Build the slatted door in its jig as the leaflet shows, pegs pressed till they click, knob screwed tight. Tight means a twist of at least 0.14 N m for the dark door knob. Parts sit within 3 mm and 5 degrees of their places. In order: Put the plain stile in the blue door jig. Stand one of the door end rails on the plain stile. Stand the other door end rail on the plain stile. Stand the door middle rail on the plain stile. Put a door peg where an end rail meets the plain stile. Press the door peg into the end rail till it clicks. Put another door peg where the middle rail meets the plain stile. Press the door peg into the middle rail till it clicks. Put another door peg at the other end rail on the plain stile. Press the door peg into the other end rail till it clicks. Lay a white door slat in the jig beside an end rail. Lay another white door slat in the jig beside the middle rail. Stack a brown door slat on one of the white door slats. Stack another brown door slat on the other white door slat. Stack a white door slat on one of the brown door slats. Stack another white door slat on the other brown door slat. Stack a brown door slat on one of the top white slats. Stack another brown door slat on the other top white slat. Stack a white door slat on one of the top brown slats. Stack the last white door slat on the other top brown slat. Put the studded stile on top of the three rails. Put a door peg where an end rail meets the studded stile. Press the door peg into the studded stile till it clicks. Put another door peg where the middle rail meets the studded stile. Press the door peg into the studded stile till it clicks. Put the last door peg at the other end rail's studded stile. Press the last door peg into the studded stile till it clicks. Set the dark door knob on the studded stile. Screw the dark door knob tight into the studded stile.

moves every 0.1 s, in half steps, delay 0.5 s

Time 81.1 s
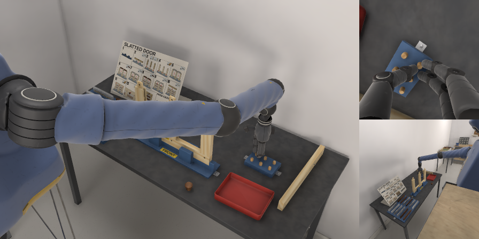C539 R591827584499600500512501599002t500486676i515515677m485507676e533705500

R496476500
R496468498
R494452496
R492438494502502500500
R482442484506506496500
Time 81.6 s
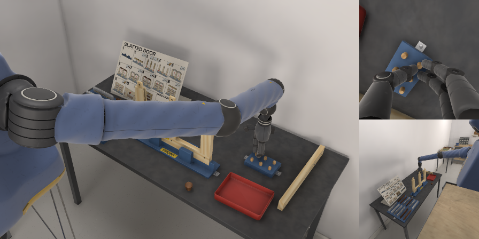C539 R591826585499600500512500599002t500486676i515515678m485506676e533704500

R470456468512512492500
R460466458516516490500e526518374
R454474454520518490500e516528362
R444486450524522490500
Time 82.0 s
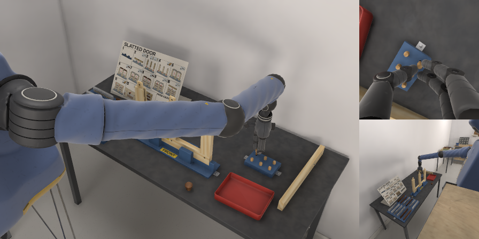C539 R591817584500600501512499599002t500486676i515515678m485506676e536700494

R440492446526524488500
R432496442530526488500
R416500434536530490500
R402504428540534490500
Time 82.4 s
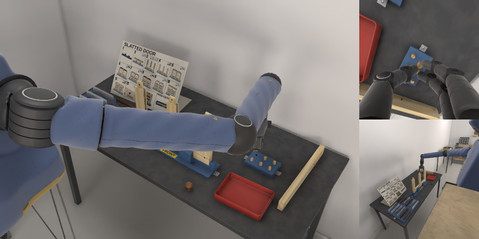C539 R584810577508599510522488597002t500486676i515515678m485506676e542702468

R390502430544536492500e472492342
R382502438546536494500e470486360
R380500448546536498500
R382500460544534502500i500494498
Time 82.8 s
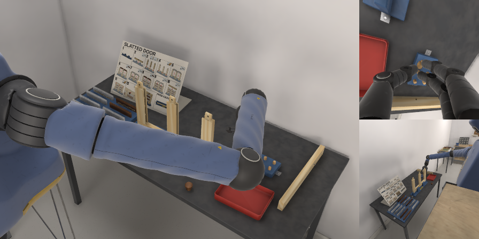C539 R573809567519595524535470589002t500486676i515515678m485506676e543704445

R390496474540532504500
R396496488538528506500
R402496496538528508500
R404494510538528512500
